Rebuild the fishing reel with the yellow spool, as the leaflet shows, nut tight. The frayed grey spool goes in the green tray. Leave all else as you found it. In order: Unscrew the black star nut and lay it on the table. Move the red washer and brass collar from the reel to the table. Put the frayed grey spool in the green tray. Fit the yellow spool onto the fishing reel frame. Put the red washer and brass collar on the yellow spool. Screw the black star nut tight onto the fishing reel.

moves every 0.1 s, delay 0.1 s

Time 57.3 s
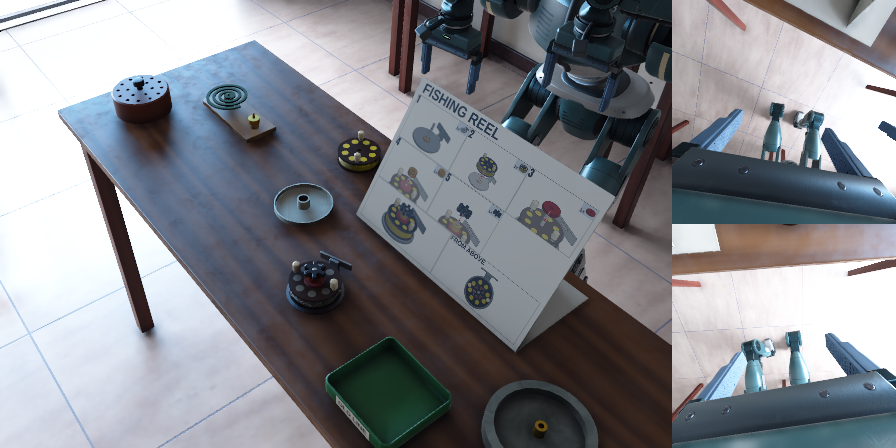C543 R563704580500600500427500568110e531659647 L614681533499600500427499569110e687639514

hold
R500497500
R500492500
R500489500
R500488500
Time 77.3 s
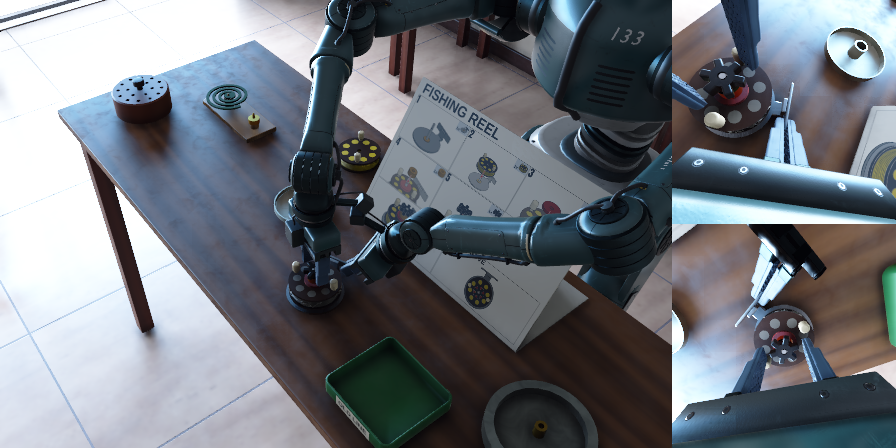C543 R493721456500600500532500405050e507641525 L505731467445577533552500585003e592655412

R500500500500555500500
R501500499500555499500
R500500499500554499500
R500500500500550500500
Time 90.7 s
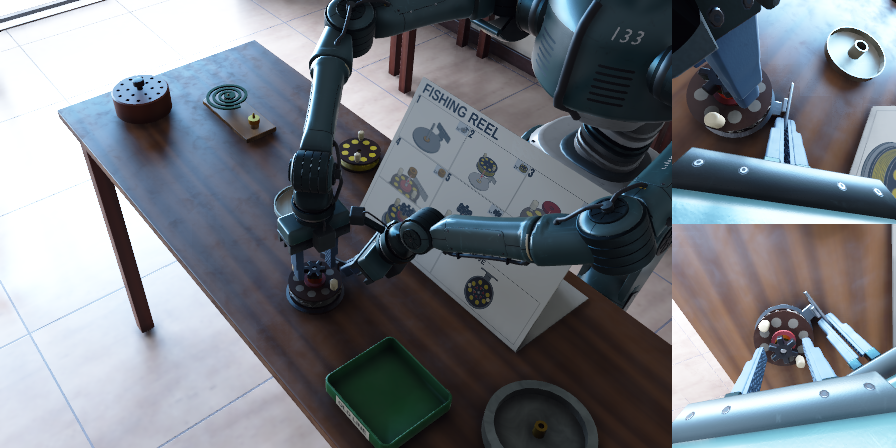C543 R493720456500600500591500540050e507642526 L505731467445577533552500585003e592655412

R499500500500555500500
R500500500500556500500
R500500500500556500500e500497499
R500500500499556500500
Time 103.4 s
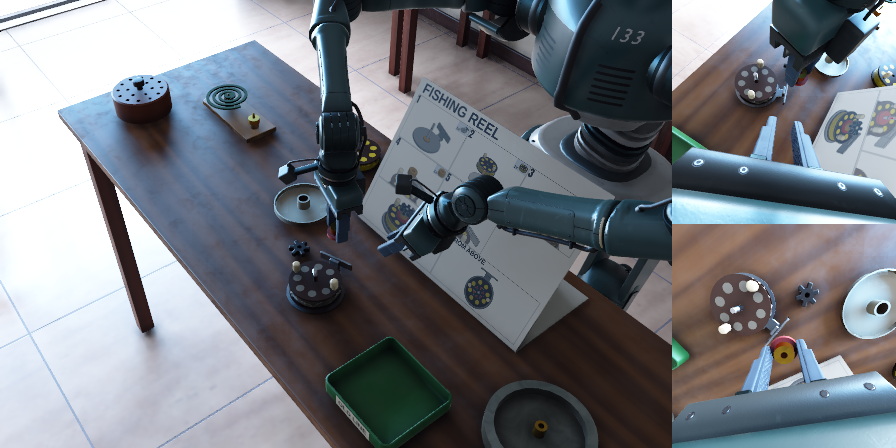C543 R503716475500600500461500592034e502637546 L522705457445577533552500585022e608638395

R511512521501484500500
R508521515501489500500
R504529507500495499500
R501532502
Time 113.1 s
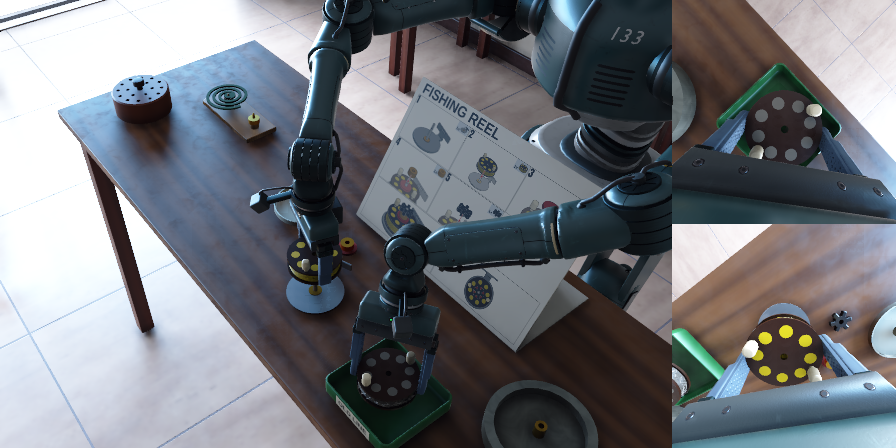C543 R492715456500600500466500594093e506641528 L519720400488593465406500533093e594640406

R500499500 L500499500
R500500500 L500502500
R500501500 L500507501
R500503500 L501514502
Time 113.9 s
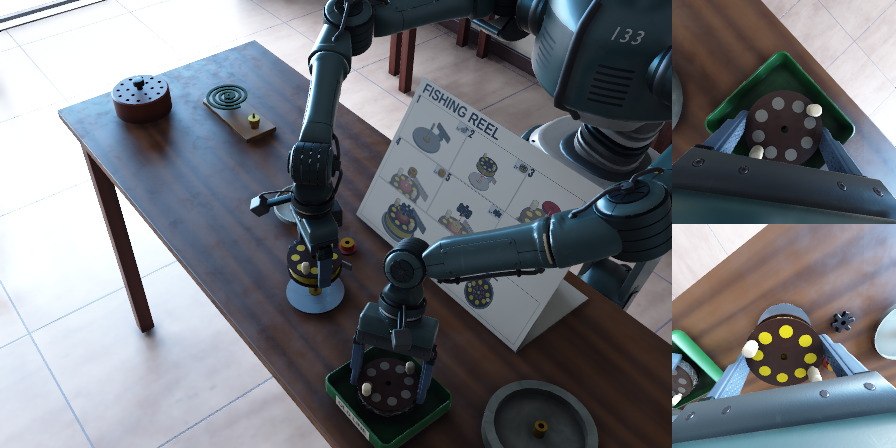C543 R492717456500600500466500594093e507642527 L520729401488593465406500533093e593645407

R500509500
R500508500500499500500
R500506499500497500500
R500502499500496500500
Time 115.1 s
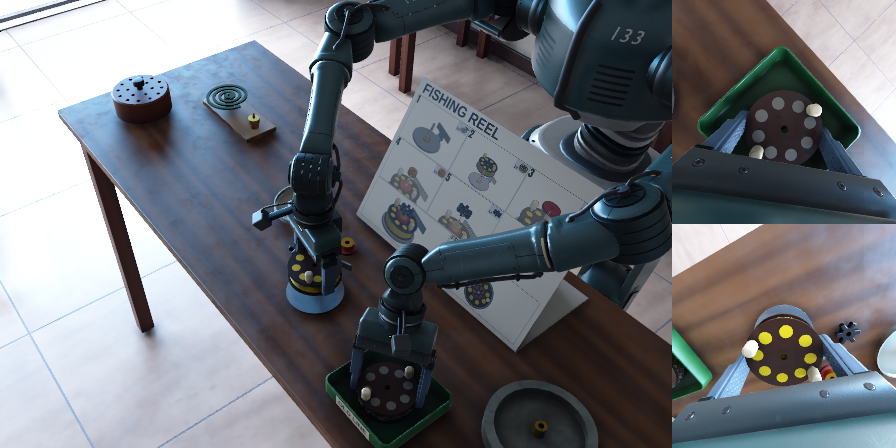C543 R492722456500600500454500589093e507645526 L520730401488593465406500533093e593646408

R500503500500495500500
R500503499
hold
hold
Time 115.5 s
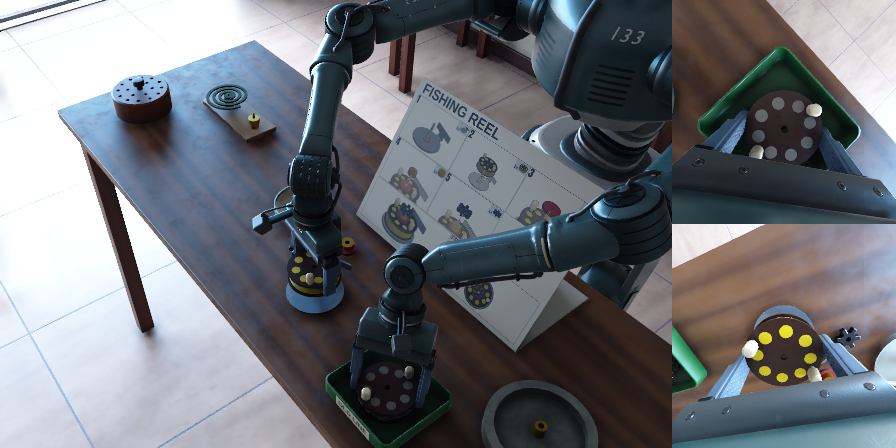C543 R492723456500600500448500586093e507646526 L520730401488593465406500533093e593646408

hold
R500504500500499500500
R500510500
R500516500 L500501500
R499517500
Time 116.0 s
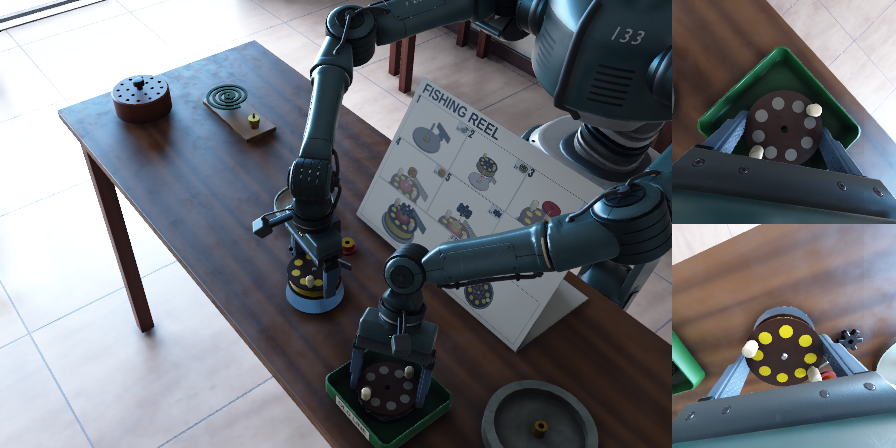C543 R492725456500600500448500585093e508647526 L520730401487593465406500533093e593646408

R499514500
R500509500
hold
hold
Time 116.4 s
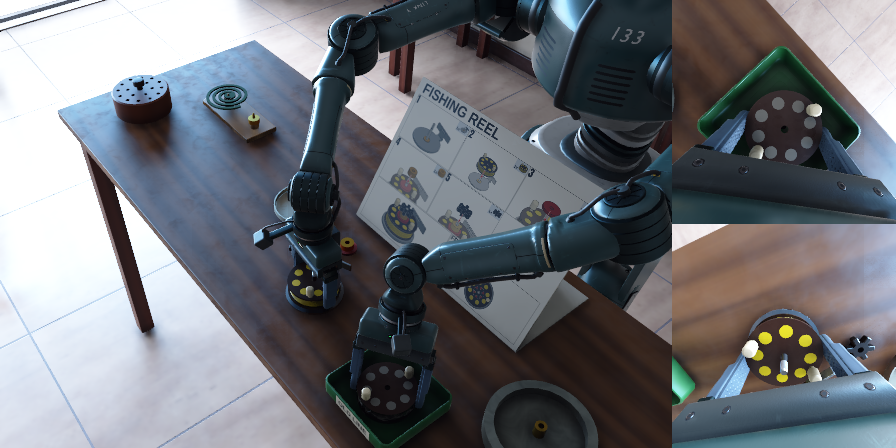C543 R492731456500600500448500585093e509650524 L520730401487593465406500533093e593646408

R500500500
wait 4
R500501500
hold
hold
R500501500500500500512 L500501500500500500511
hold
hold
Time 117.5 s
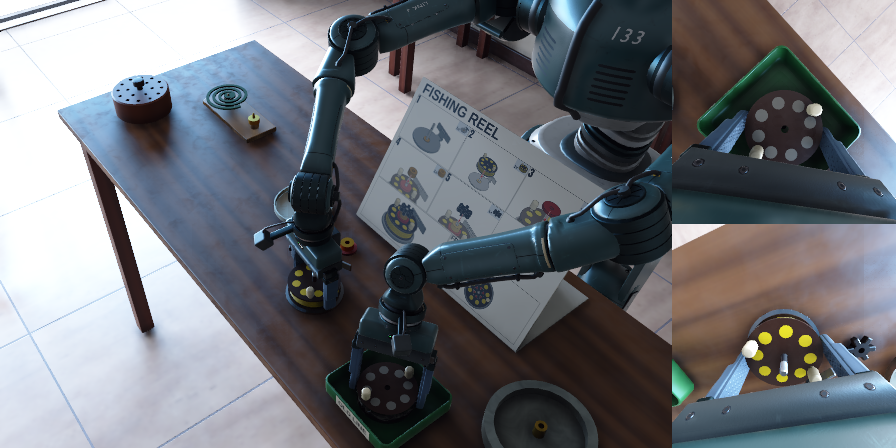C543 R492731456500600500448500585099e509650524 L520731401487593465406500533101e593646408

hold
R500497500 L500496500
R500491500 L500491500e499491499
R500480500 L500480500
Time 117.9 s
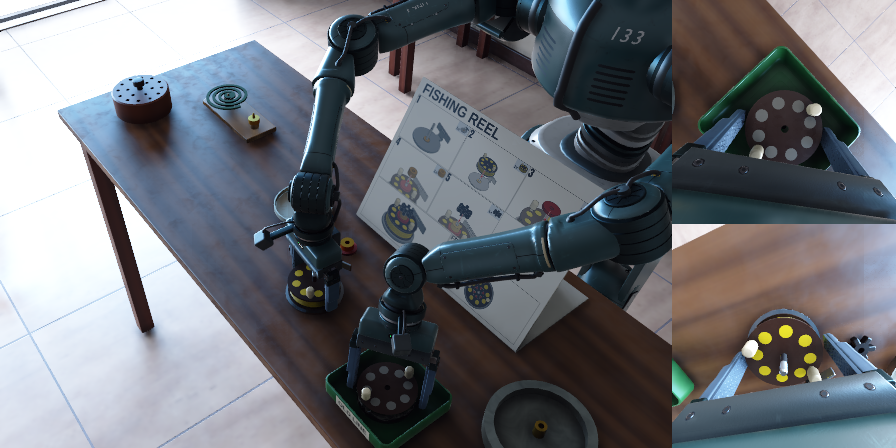C543 R492731456500600500448500585105e509650524 L520730401488593465406500533104e593646408

R500469500 L500468500
R502465504 L500464505501504499500
R506470511 L500470513503512499500
R511482522e491483525 L500480525506523499500
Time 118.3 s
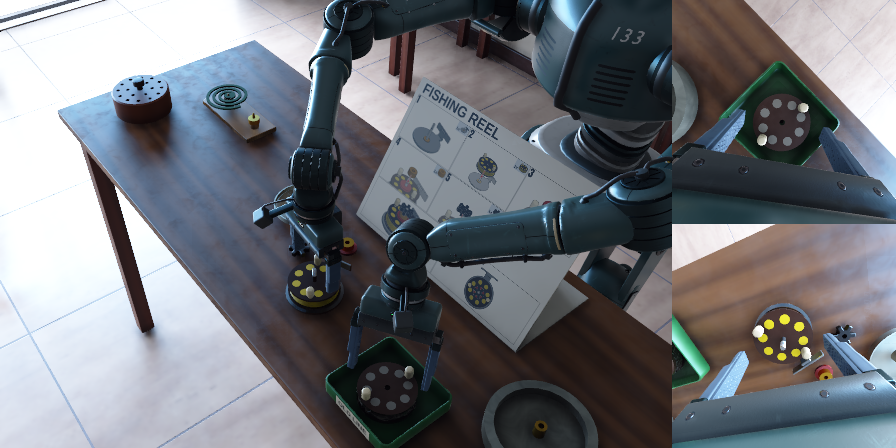C543 R493718457500600500448500585105e507644527 L520717402486593466407500537104e594638405

R518494533 L501488536508534500500
R522502541 L500493545507541502500
R524505544 L501495548506544504500
R521507540 L501493548504544507500
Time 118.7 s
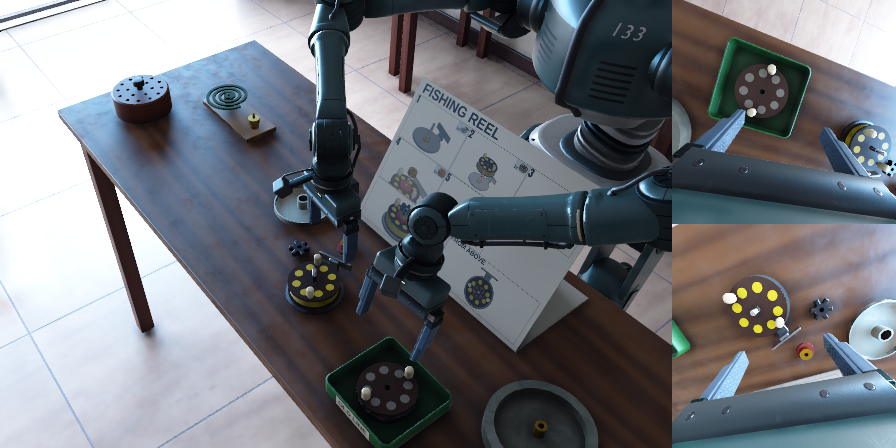C543 R501716472500600500448500585105e503639542 L520712419472595486439494579104e600633400

R517514531500499500500 L501493548503544510500
R511518519 L501493548501544513500
R504517509 L501492548499543515500
R501512502 L501491546498539517500
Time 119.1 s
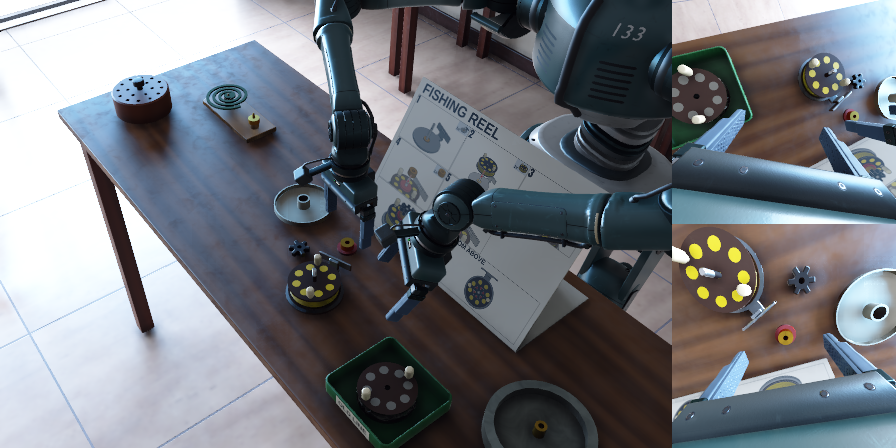C543 R507721483500600499447500585105e502640554 L521709439457589512501487599104e605634396

L501492542497535518500
L502494533497527516500
L501496521498518511500
L500498512499510506500
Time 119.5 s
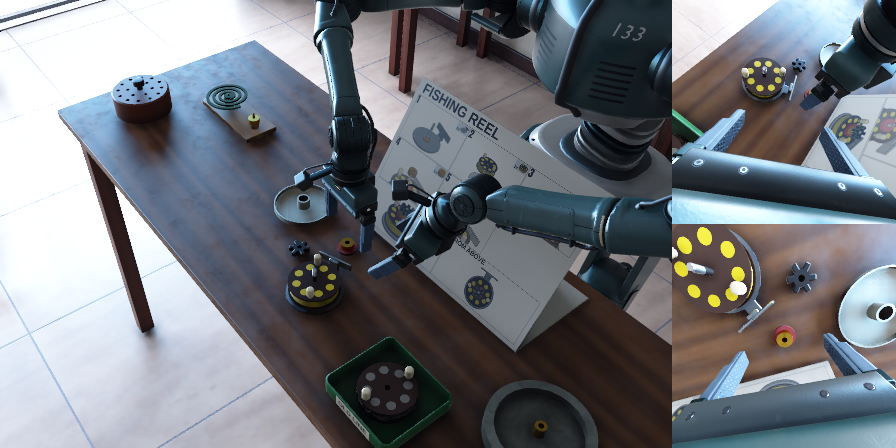C543 R508724483500600500447500585105e502642554 L522705456446578532548497588104e607637395

L500500505
hold
hold
R500505500501500500460
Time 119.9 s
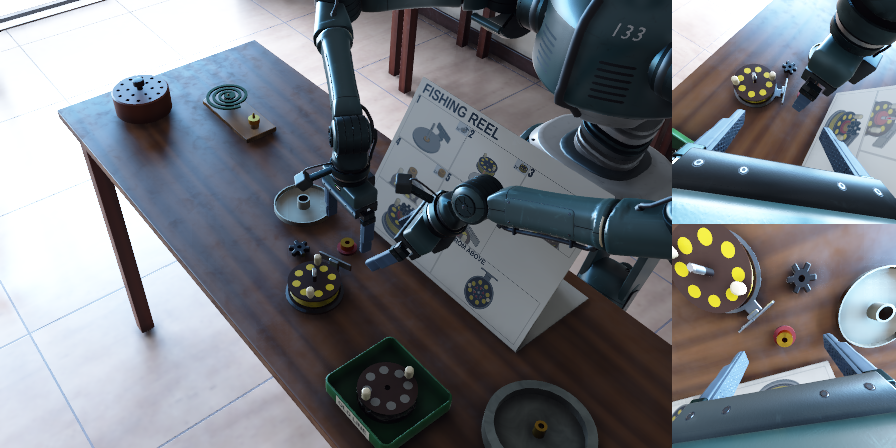C543 R507724483500600500447500585105e502642554 L522705457446577534553500585104e607638395

R500511501501500500460
R500519501500500500460
R499524500499500500465
R500521500500500500500
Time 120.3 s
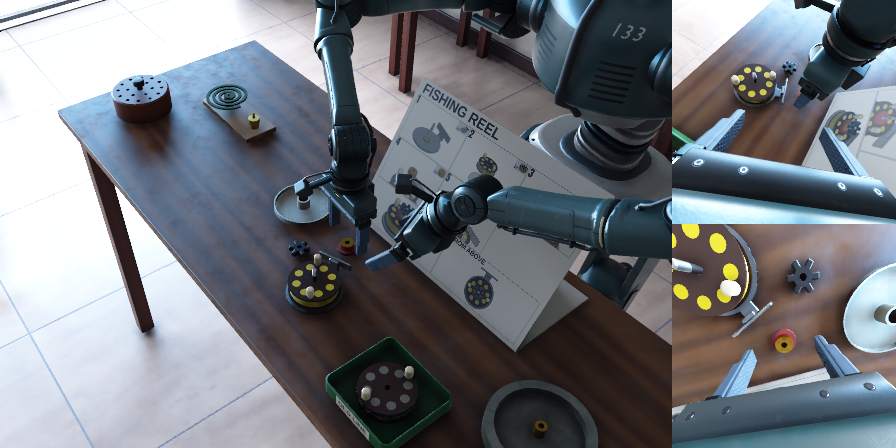C543 R507729483500600500447500585077e502644553 L522705457446577534553499585104e607638395

R500514500
R500507500
hold
hold
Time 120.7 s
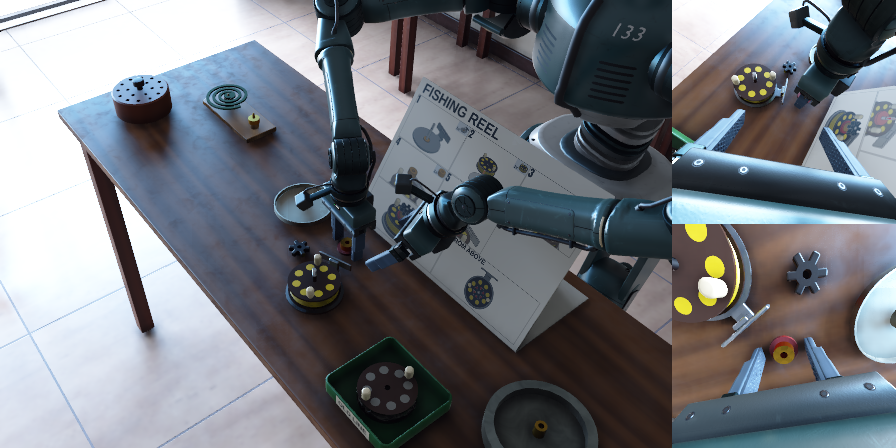C543 R507735483500600500447500585055e503647551 L522705457446577534553499585104e607638395

hold
R500499500500500500460
R500500500500500500460
R500500500500500500460
R500500500500500500460
R500500500500500500465
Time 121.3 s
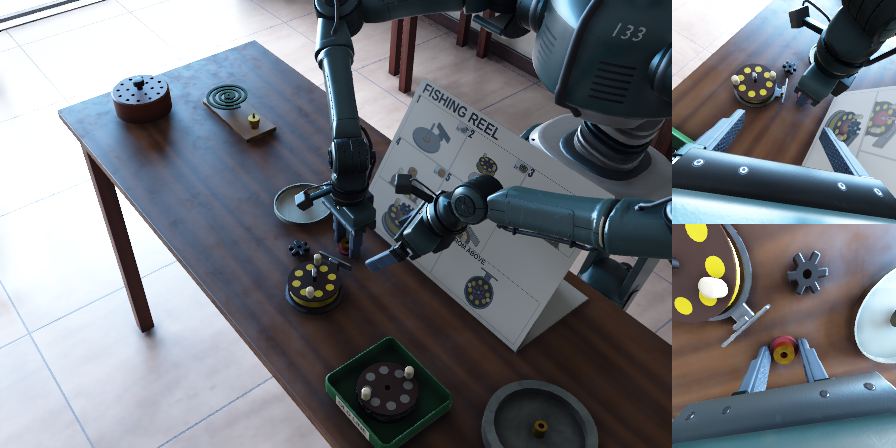C543 R507735483500600500447500585035e503647551 L522705457446577534553499585104e607638395

hold
R500497500
R500491500
R500482500
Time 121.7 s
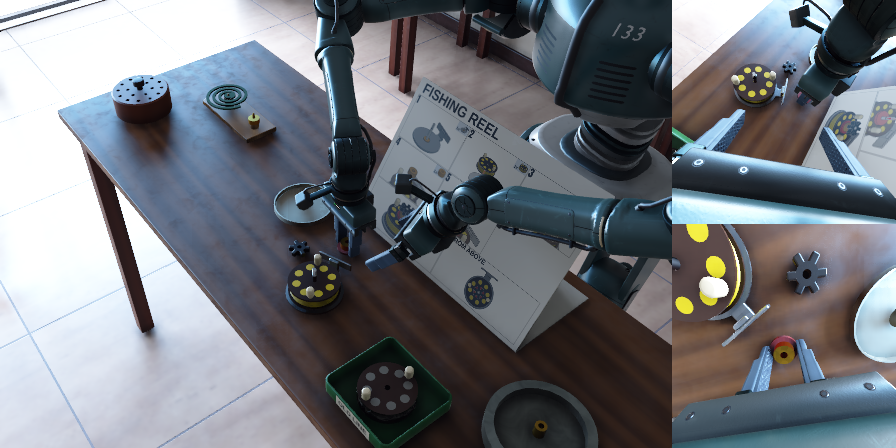C543 R507734483500600500447500585034e503647551 L522705457446577534553499585104e607638395

R500473500
R498468498
R495468493
R488475485
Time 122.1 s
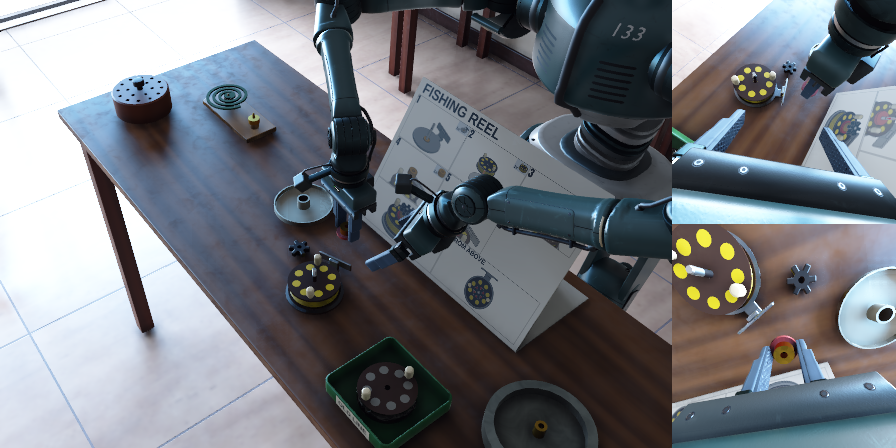C543 R507722483500600500447500585034e502642553 L522705457446577534553499585104e607638395

R480486475500499500500
R474494467500498500500
R470499463
R470501463500499500500
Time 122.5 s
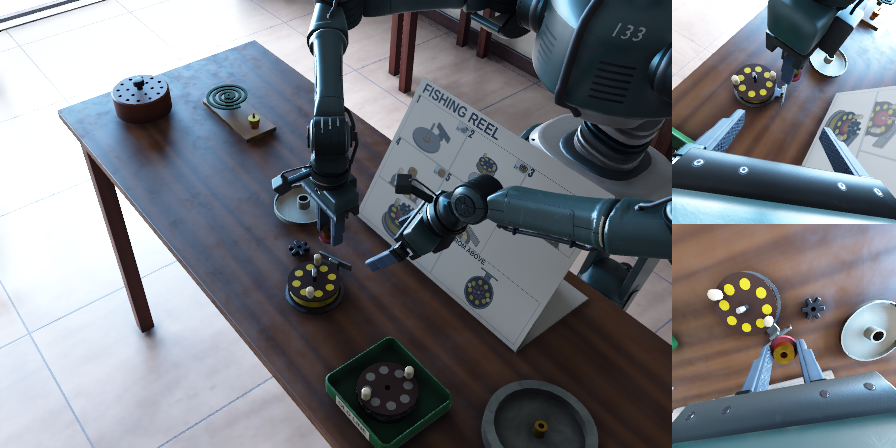C543 R497717471500600501446500584034e502640545 L522705457446577534553499585104e607638395

R472501466
R478501473499499501500
R485501482
R492500491
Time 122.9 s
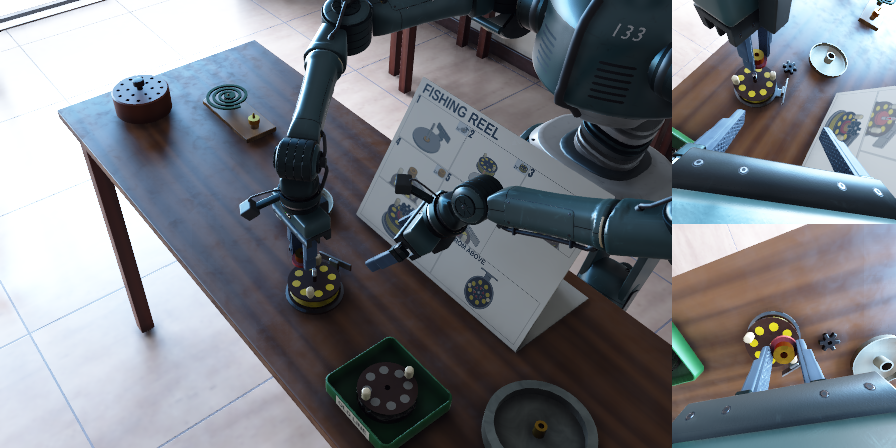C543 R487717458500600500445500583034e506643529 L522705457446577534553499585104e607638395

R497500497
hold
R500500500
hold
R504500499
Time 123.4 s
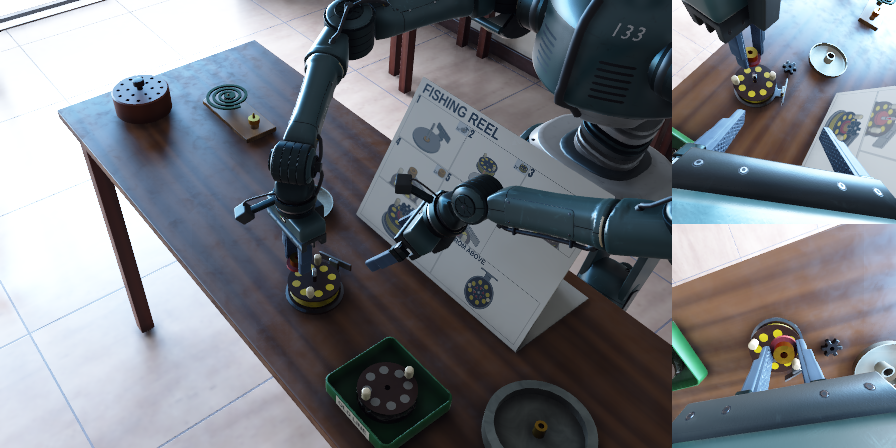C543 R485717457500600500445500583034e507643527 L522705457446577534553499585104e607638395

R510500498
R515501498
R516501498
R512502499
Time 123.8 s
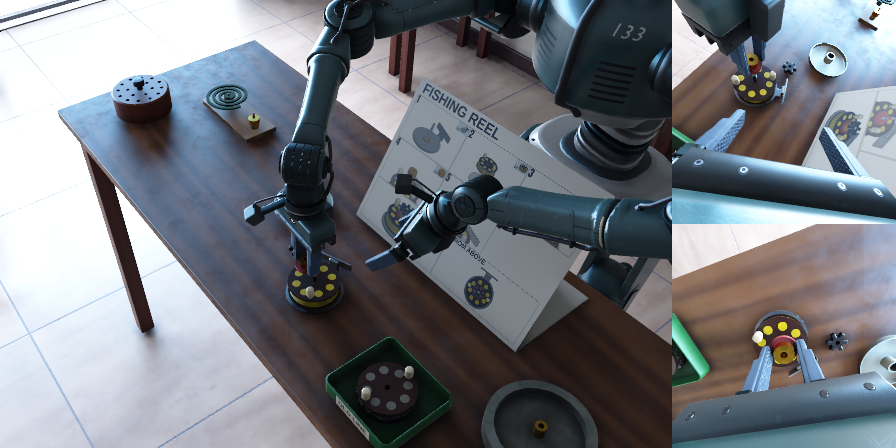C543 R490718456500600500445500583034e507643527 L522705457446577534553499585104e607638395

R506503499
R502505500
R500507500
R500509500
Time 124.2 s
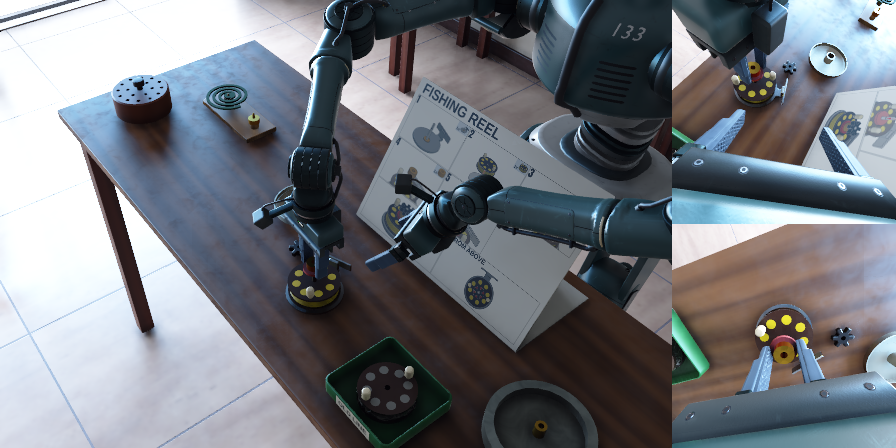C543 R492719456500600500445500583034e507644527 L522705457446577534553499585104e607638395

R500510500
R500508500500499500500
R499505499500497500500
R500503499500496500500
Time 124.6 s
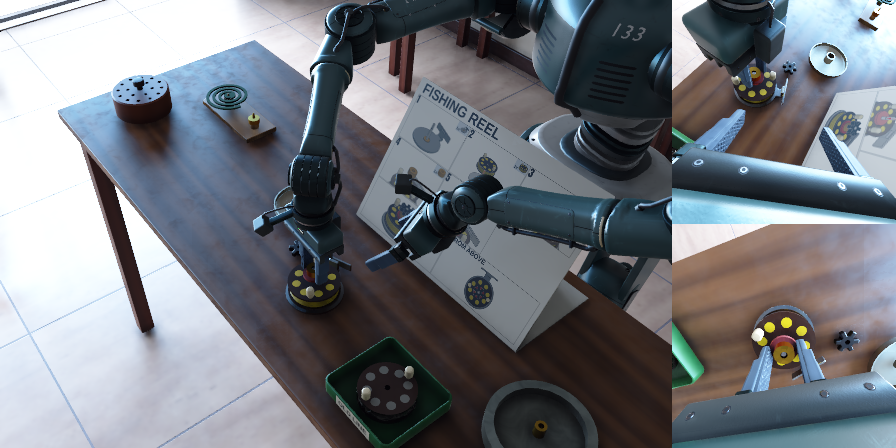C543 R492723456500600500444500583034e507646526 L522705457446577534553499585104e607638395

R500502499500495500500
R501502500500495500500
R501502500500495500500
R501503501500496500500
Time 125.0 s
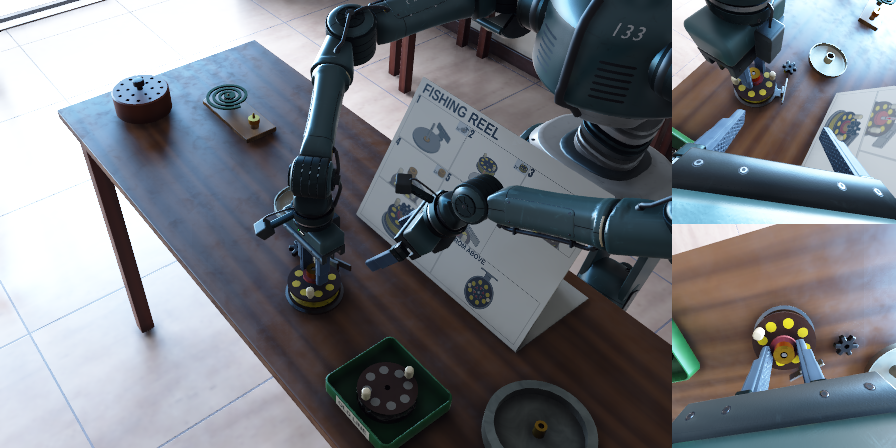C543 R492723456500600500438500579034e508646526 L522705457446577534553499585104e607638395

R500502501500496500500
R499500501500495500500
R499500500500495500500
R499501500500496500500
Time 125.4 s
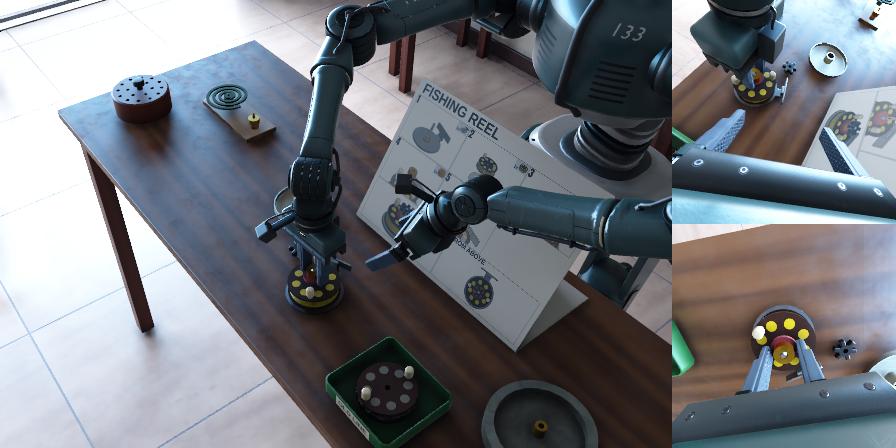C543 R492724456500600500433500574034e508646526 L522705457446577534553499585104e607638395

R500503499500496500500
R500505500500497500500
R500506500
R500505500
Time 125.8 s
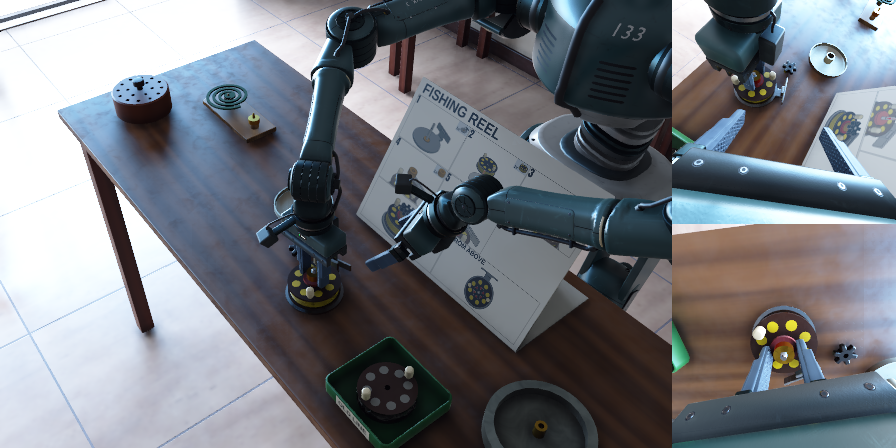C543 R492726456500600500429500571034e508647526 L522705457446577534553499585104e607638395

R500503500
hold
hold
R500502500500499500522 L500500500500500500460
L500500500500500500460
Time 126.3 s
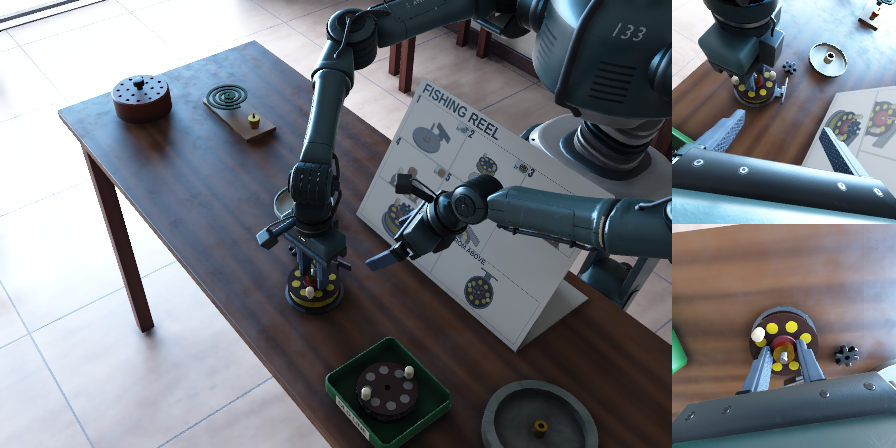C543 R492726456500600500429500571034e508648525 L522705457446577534553499585104e607638395

R500501500500500500500 L500500500500500500460
L500500500500500500460
L500500500500500500460
L500500500500500500460
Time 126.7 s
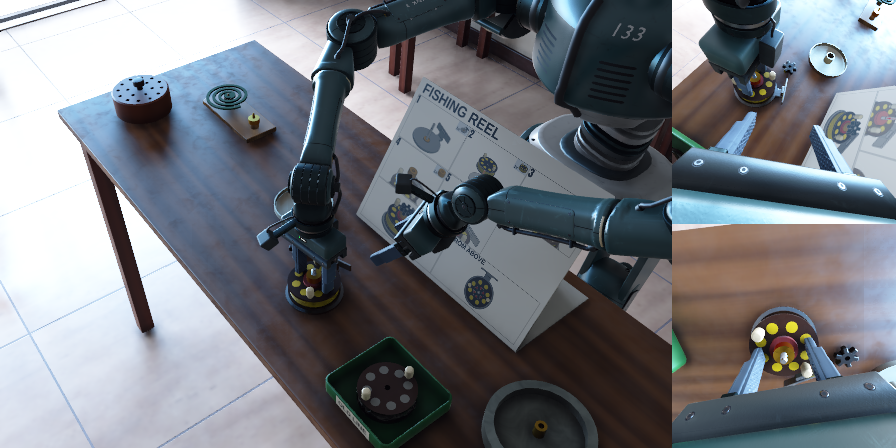C543 R492727456500600500429500570056e508648525 L522705457446577534553499585071e607638395

L500500500500500500460
L500500500500500500465
hold
hold
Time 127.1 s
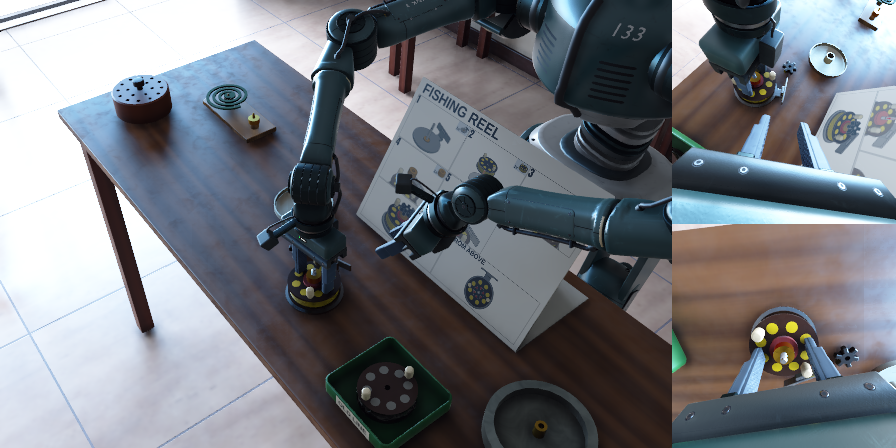C543 R492727456500600500429500570056e508648525 L522705457446577534553499585035e607638395

hold
hold
R500497500 L498503501
R500491500e498491499 L495507502
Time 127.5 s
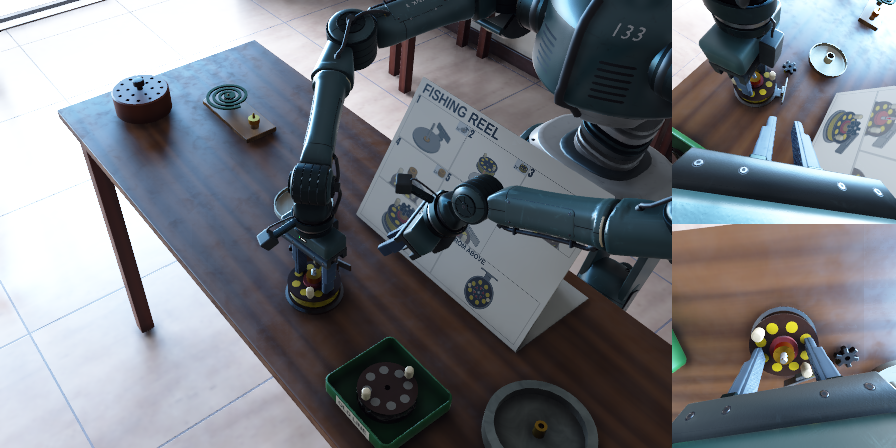C543 R492727456500600500429500570056e508648525 L522705457446577534553499585022e607638395

R500481501500501500500e496486502 L490515505
R499472503500503500500 L483525509
R497473510500510500500 L480531512
R493483520500520500500 L480531511
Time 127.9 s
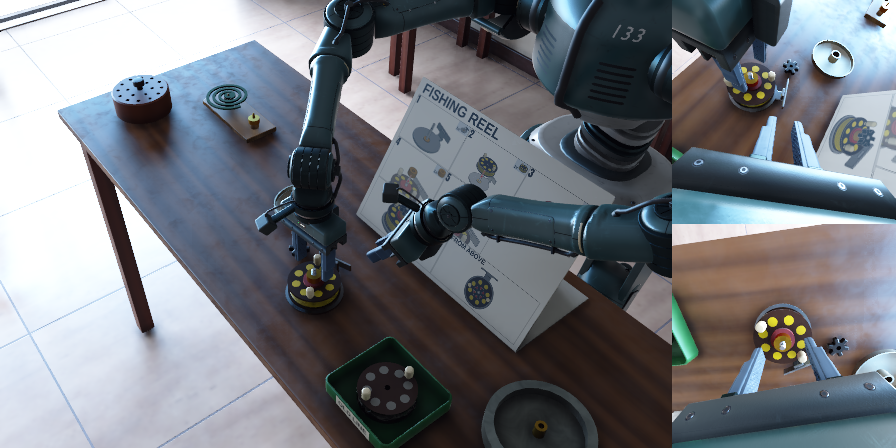C543 R492717457500600500431500573056e507643527 L516714461446577534553499585022e603642399

R490495531500531499500 L484527509
R487502541500541499500 L489519507
R487506544500543500500 L494511504
R489509538500538500500 L498504501
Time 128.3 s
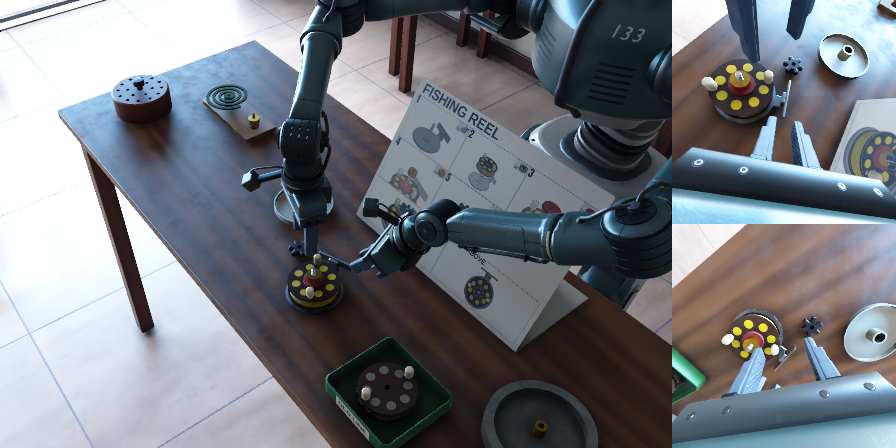C543 R487716471500600500475500597056e503640540 L510723464446577534553499585022e596650406

R492517527500527500500
R495527515500515500500
R497528506500507500500
R499522502
